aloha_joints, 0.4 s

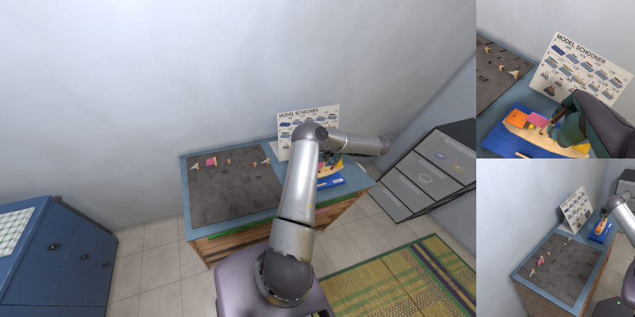R joints 33 66 -59 71 94 86 -94, 452 -454 175, 3 21 -98, 100 -2 2, 7, tips 15 31 124, 16 60 125, 7 45 62, -10 43 56, -22 42 51. Torso joints 726. Base. Head -16 47. Camera 36 129 812, 64 -19 -74, -27 -96 0
[0.583, 1.151, -1.024, 1.232, 1.644, 1.493, -1.648, 0.07, 0.015, 0.031, 0.124, 0.016, 0.060, 0.125, 0.007, 0.045, 0.062, -0.010, 0.043, 0.056, -0.022, 0.042, 0.051, 0.726, 0.000, 0.000, 0.000, -0.278, 0.826]

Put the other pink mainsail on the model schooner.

[0.491, 1.032, -1.100, 1.309, 1.589, 1.542, -1.592, 0.14, 0.015, 0.027, 0.124, 0.015, 0.067, 0.125, 0.007, 0.044, 0.071, -0.010, 0.040, 0.063, -0.021, 0.040, 0.056, 0.725, 0.000, 0.000, 0.000, -0.278, 0.827]
